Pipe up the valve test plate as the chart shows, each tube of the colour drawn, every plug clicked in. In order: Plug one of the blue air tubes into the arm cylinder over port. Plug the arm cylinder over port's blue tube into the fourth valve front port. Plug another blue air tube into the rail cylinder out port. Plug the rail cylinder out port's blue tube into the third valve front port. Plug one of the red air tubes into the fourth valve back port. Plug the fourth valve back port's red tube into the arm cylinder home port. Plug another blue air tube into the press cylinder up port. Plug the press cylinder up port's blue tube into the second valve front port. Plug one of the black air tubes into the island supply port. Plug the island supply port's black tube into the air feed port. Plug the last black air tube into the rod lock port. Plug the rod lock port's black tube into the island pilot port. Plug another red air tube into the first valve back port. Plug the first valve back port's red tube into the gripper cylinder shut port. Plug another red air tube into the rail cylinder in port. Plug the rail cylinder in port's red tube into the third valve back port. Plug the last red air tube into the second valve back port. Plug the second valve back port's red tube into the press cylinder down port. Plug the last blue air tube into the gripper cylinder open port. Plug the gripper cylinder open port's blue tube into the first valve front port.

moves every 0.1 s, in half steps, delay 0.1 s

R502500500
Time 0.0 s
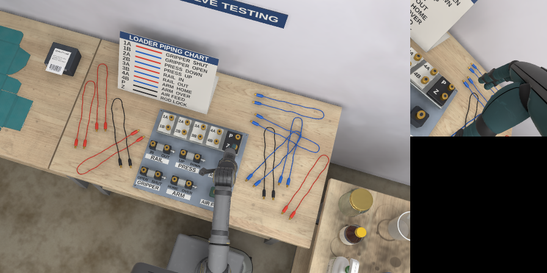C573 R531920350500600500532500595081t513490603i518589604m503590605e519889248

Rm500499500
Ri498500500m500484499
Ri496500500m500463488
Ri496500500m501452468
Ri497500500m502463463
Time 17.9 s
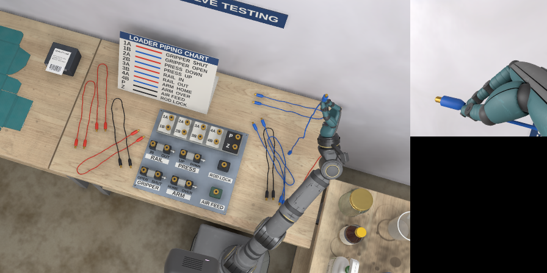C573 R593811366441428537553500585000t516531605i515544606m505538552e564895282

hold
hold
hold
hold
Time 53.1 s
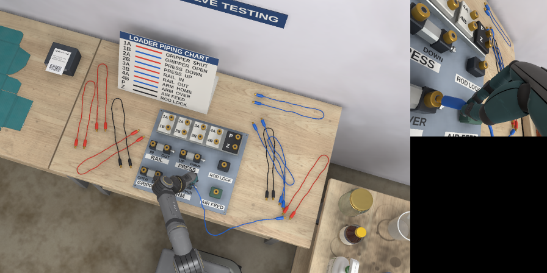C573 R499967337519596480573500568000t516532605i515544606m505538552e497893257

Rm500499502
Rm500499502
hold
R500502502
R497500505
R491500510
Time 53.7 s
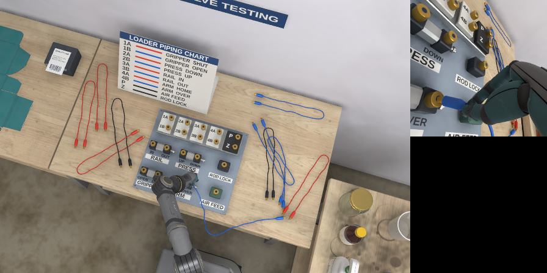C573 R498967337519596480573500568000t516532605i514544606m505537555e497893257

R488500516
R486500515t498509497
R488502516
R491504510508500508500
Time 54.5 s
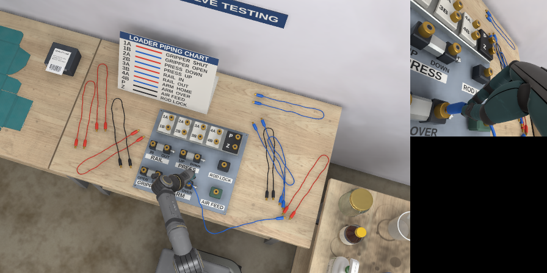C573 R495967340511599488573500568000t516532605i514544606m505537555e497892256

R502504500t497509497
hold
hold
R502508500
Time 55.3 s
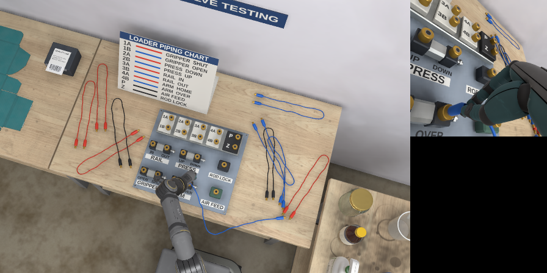C573 R496968340506600494573500569000t516531605i515543605m505537555e499891254

R502526499
R502528500
R502528500
R502524500i500493498
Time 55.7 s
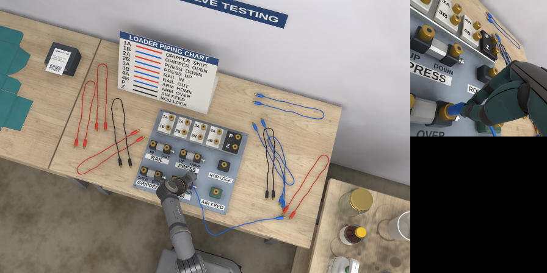C573 R496969340506600494573500569000t516531605i515543605m505537555e498892254

hold
hold
hold
hold
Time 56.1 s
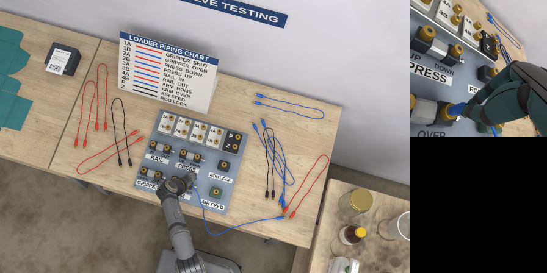C573 R496970340505600495573500569000t515531605i514544606m505537555e498892254

hold
hold
hold
hold
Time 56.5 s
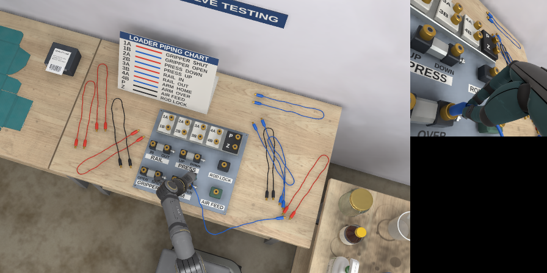C573 R496970340505600495573500569000t514530605i514544606m505537555e498892254

hold
hold
hold
hold
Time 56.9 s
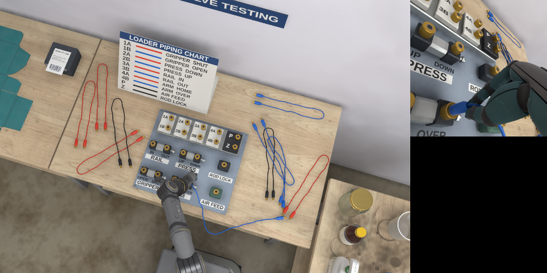C573 R496971340506600494573500568000t510532604i514543606m505537555e498892255

R498504501t503507498i501493498m500500501
R498496501t503502499i500499499m500500503
R498488501t503496500i499506500m500500505
R495482503t503493500i499509500m500500506
R487474511502500500500t504492501i499511500
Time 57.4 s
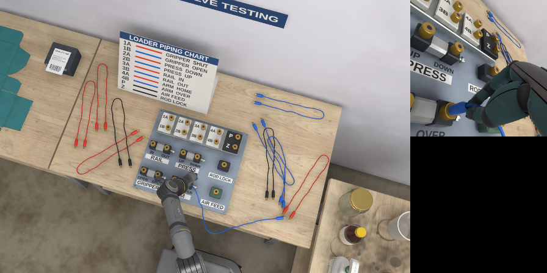C573 R496970340506600494573500568000t510532604i514544606m505537559e498892254

R481466520t502493500i499508498
R477442525t501497500i500504499
R480416524502500500500t499500500i500501500
R486392517t500501500
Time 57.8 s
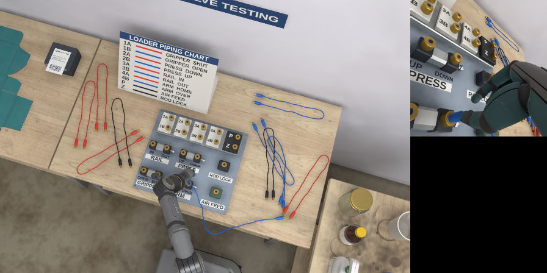C573 R493964343506600495573500568008t513525604i513553605m505537562e498892255

R494384509
R500400502
R502424500
R502456499
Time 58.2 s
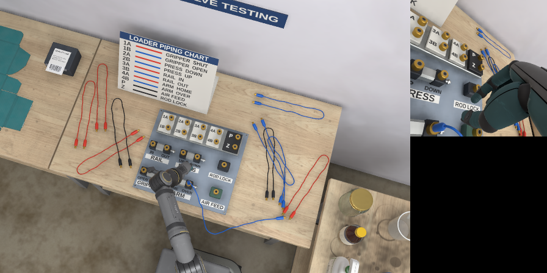C573 R491948344505600495573499568007t513526604i513553605m505537562e498891253

R502478500
hold
hold
hold
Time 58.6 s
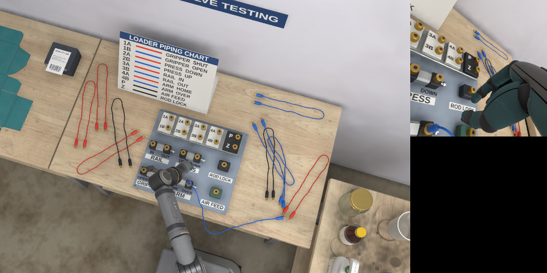C573 R491942344505600495573499568007t513526604i513553605m505537562e499891253

hold
hold
hold
R504502499
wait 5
R504502499496496499500
R511506498491492494500
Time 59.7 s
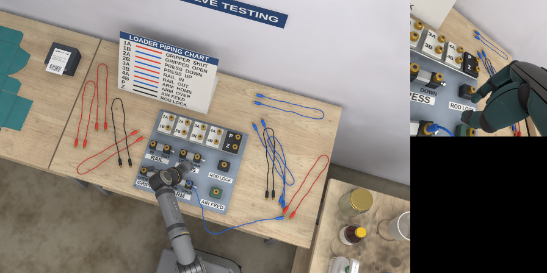C573 R492943344505600495573499568007t513526604i513553605m505537562e499891253

R522514495484486488500
R532520493478480482500
R542528489470472478500
R551532485461466474500
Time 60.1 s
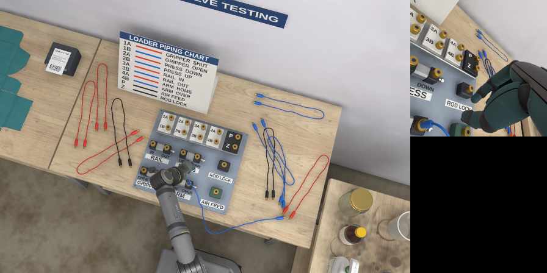C573 R494944344510599491570500572007t513526604i513553605m505537562e499891253

R560538479452458470500
R572540476442452466500
R579542472435448464500
R588542468426442464500
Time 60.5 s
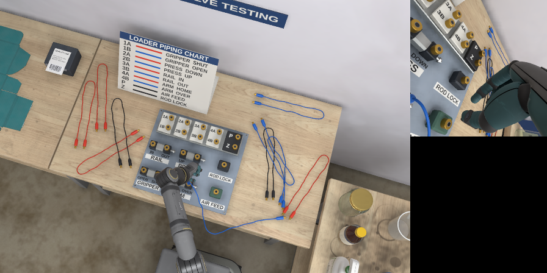C573 R504950340531590470552510585007t513526604i513553605m505537562e499892256

R593542463418438466500
R598540460409434468500
R603538457402432472500
R603536457394430477500
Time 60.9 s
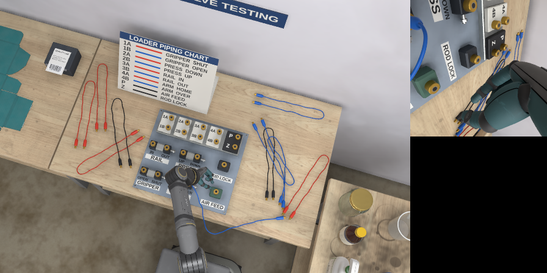C573 R519956334560564451528540587007t513526604i513553605m505537562e500893259

R605534455389428482500
R603532455384428487500
R603530455380428494500
R599530458379430500500
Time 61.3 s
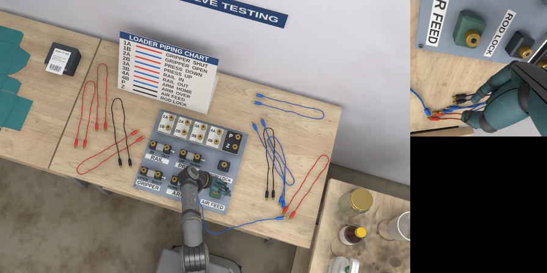C573 R536960326585525453506583556007t513526604i513553605m505537562e502895264

R594532459377432508500
R588534459377434514500
R582536460380438519500
R576538458383442524500
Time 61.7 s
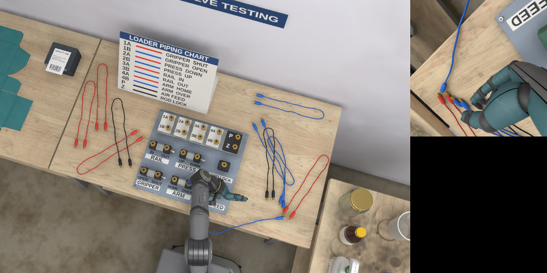C573 R552965321598504480495599491007t513526604i513553605m505537562e505897268

R569538459386446528500
R561540459392452532500
R555540460397456533500
R546540462408460533500
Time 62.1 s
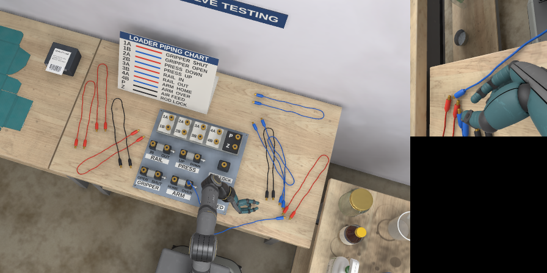C573 R564971315599514506494573432007t513526604i513553605m505537562e509899271

R540538462416466533500
R533534465425470531500
R529532466433476529500
R523526471444480526500
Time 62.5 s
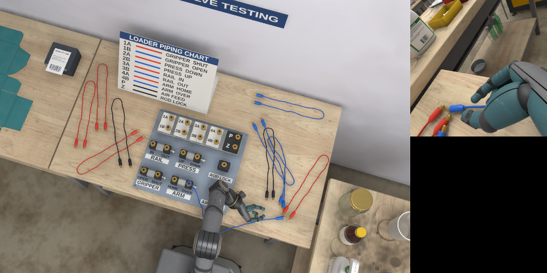C573 R570978309592537514502531405007t513526604i513553605m505537562e513901274

R518522476456484522500
R513516480467488517500
R507510487479492511500
hold
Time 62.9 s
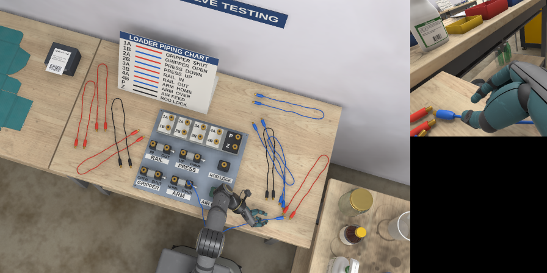C573 R573983304585552510509504401007t513526604i513553605m505537562e515903275

hold
hold
hold
R510506500
R520512503
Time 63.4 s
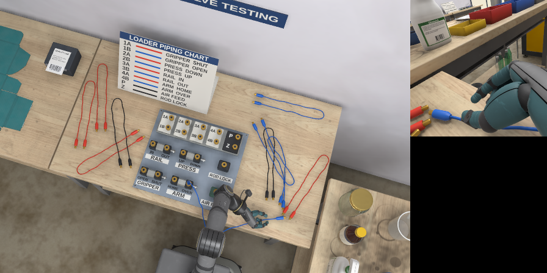C573 R573983304583554509511500401007t513526604i513553605m505537562e515903275

R532520504500500502500
R538526505
R538530503
R536534504
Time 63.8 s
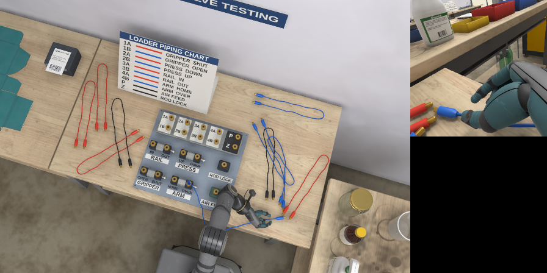C573 R577986304583555509511500401007t513526604i513553605m505537562e517904277

R526530502
R518524502
hold
hold
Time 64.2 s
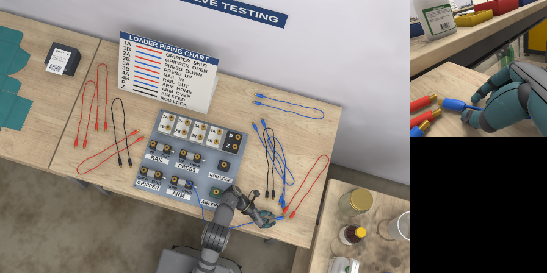C573 R582991305583555509511500401006t514526604i513553605m505537562e519908280

Rt499500500
Rt499502500i500498500
Rt499504500i500496500
hold
R502504500t499505500i500495500
Rt499505500i500495500
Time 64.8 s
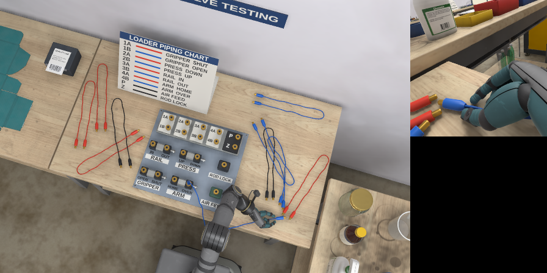C573 R582991305583555509511500401003t514528605i514551606m505537562e519908280

Ri500494500
Rt498505500i500493500
Rt499505500i501493499
Rt499506500i501492498
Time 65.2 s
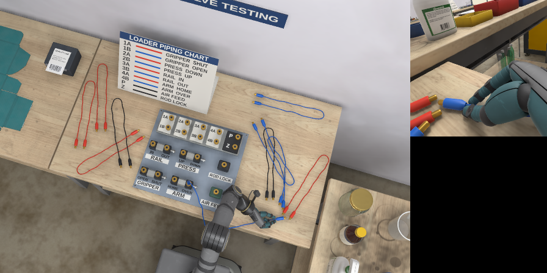C573 R582991304583555509511500401000t514532605i514548606m505537562e519908280

Ri501495498
Rt499507498i501489497
Rt499511496i502484495m500500497
Rt499512495i502484494
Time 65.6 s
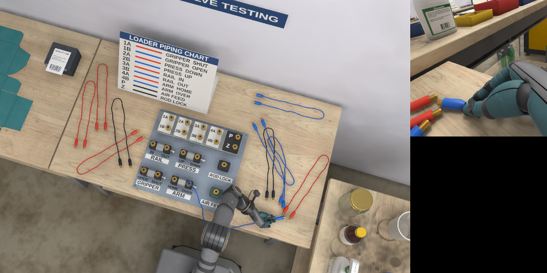C573 R582991305583555509511500401000t515534606i514547606m505537562e519908280

hold
Rm500500497
hold
Rt497512496i499487495m500500497
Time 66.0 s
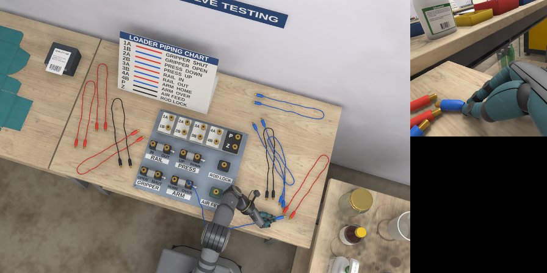C573 R582992305583555509511500401000t517533606i517545606m505537559e519908280

Rt496509497i497490497m500500497
Rt496508497i497491497
Rm500500499
Rt498509497i500489496
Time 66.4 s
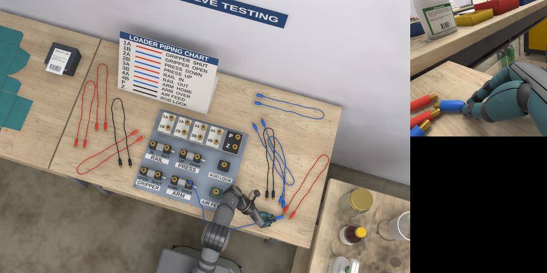C573 R583991305583555509511500401000t515533605i515545606m505537555e520908280

Rt499511497i502489496
Ri502488496
Rt499512496i502486495m500501499
Rt499513495i502485494m500501498
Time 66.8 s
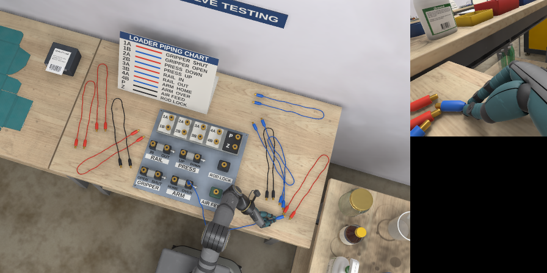C573 R582991305583555509511500401000t515534605i515546606m505537555e519908280

hold
hold
hold
R500496500t496511496i497486495
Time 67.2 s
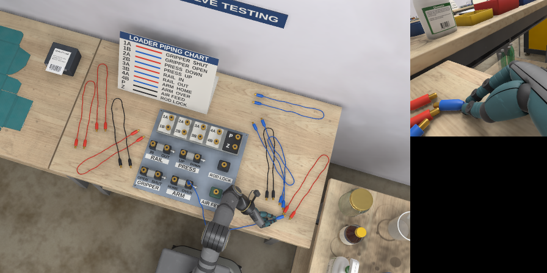C573 R582992305583555509511500401000t517534605i518546607m505538553e519908280

Rt496507497i497490496m500499502
Rt496499499i497499499m500500505
Rt498494499i499507499m500498507
Rt498494499i498509499m500499507
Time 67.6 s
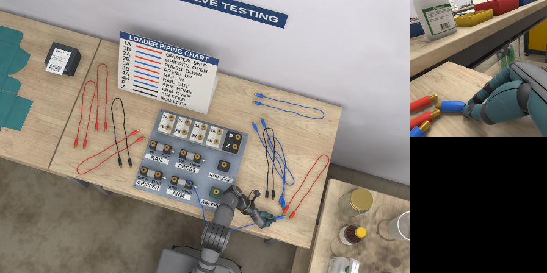C573 R582991305583555509511500401000t514531605i514544606m505537555e519908280

Rt498494499i499510498m500500505
Rt498495500i499509499m500500502
Rt498495500i499507499m500500501
Rt498498500i499504500
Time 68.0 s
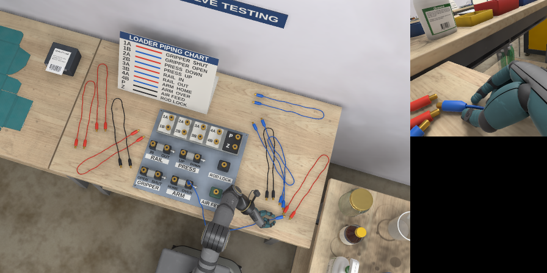C573 R582991305583555509511500401004t514527604i513552604m505537562e519908280

Rt499504499i500497500m500500499
Rt500509498i501492499m500500497
Rt500509498i501491499
Rm500500497
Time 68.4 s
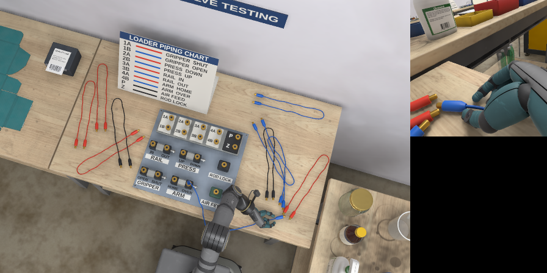C573 R582991305583555509511500401006t513527603i513555604m505536562e519908280

Rt500502500i501498500m500500497
hold
Rt499498501i499502501m500500497
Ri499502501
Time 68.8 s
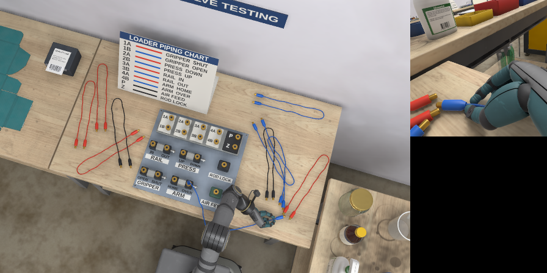C573 R582991305583555509511500401000t514533602i514548603m505536558e519908280

Rm500501499
R502500500t499499500
Rt499497501i499503501m500500502
Rm500500504
R502502499500494500500t499495501
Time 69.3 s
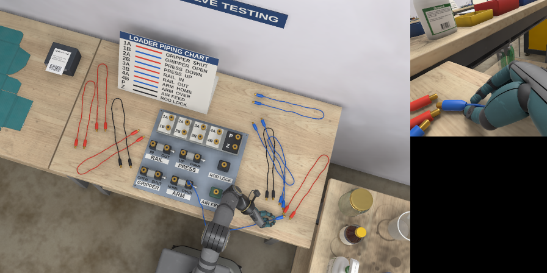C573 R582991305583555509511500401000t513532603i513550605m505537557e519908280

R501502496500484502500m500500503
R502504492500476502500
R502504492500470502500
R502504492500472500500m500500501
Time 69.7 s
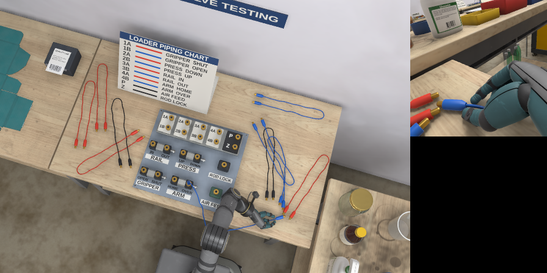C573 R582991304582555516519500402003t514528604i513550605m506537560e519907279

R503504495500480500500
Rt499501500i500501500
Rt499502500m500500499
R502504500t499503499i500500501m500500498
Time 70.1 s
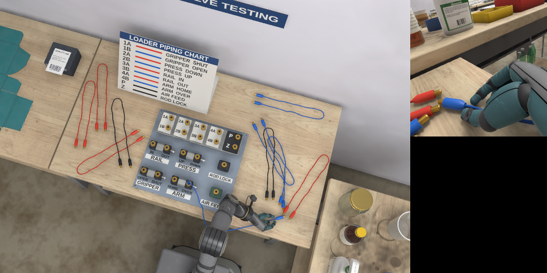C573 R582991304580555524529500404003t514527604i513550604m506537561e518904276

Rt499504499i500499500m500500497
Rt499509498i500496499
Rt499509498i500495498m500500497
hold
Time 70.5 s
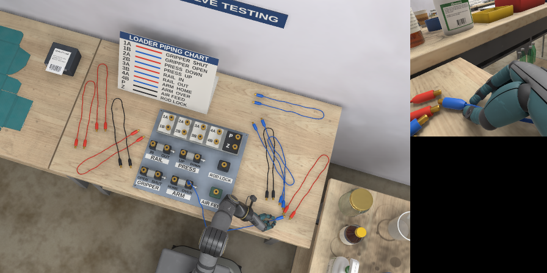C573 R582991304580555524529500404000t514533603i514548604m506537558e517904276

Rm500500497
Rt500505498
Ri501495498m500500498
Rm500500498
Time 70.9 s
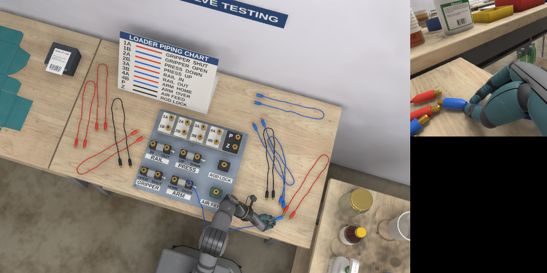C573 R582991304580555524529500404000t514534603i514548604m506537555e518904276

Rm500501498
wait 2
R502496500
R502492500
R502490500
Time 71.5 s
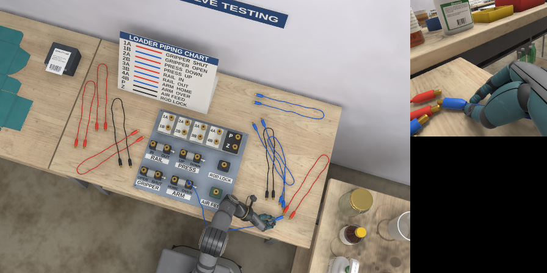C573 R582991304580555524530500404000t514534603i514548604m506538553e518904276

Rt499502500i500498500
Rt499500500i500500501m500500501
Rm500499502
Ri500499500m500499503
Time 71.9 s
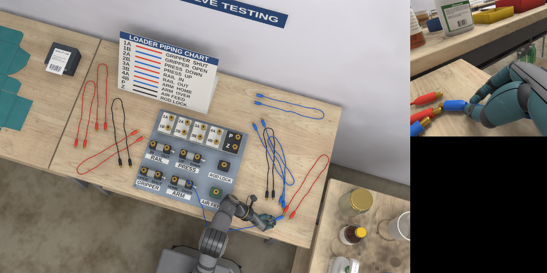C573 R582990304580555525530500404000t514534603i514548604m506538553e517903275

Rt499501500
Rm500500502
hold
hold
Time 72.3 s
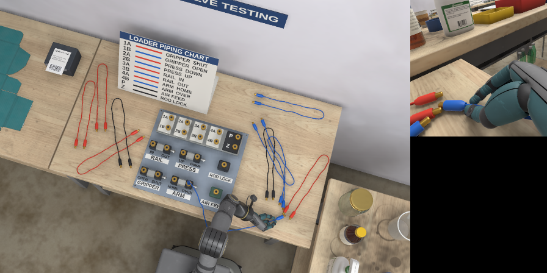C573 R582990304580555525530500404000t513534603i513548605m506537556e517903275

R500474500506500499500t500502500
R500446500513500497500t500501500
R500408498526502494500
R500384500537506490500
